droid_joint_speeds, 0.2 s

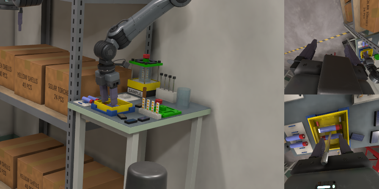R joints 18 24 -93 77 -25 -59 -9, 186 -124 825, 9 -16 -98, -86 -51 0, 46. L joints -3 -9 18 107 -34 -103 15, 392 279 1072, 0 0 -100, 0 -100 0, 94. Torso joints 735. Base. Camera -1610 219 1339, 93 -25 -25, -24 -97 8

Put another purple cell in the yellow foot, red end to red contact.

[-0.08, 0.20, 0.38, 0.71, -0.58, -0.46, 0.28, 0.17, 0.00, 0.00, 0.00, 0.00, 0.00, 0.00, 0.00, 0.00, 0.001, 0.000, 0.000, 0.00]
